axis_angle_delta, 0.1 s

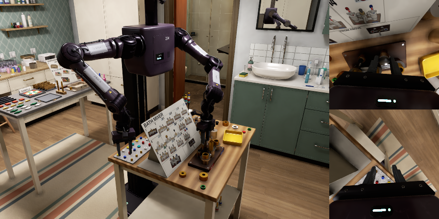R 204 -402 110, 0 0 -100, -51 -86 0, 47. L 442 -8 86, 0 1 -100, 13 99 1, 32. Base. Camera 1047 -1119 814, -58 71 -40, 78 63 -1

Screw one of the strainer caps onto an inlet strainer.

right position: 0.0 0.1 0.0; rotation: -0.29 0.96 0.01 0.1
left position: 0.1 0.1 -0.5; rotation: -0.52 -0.46 -0.72 0.3; gripper: 2.7
base: 0.0 0.0 0.0
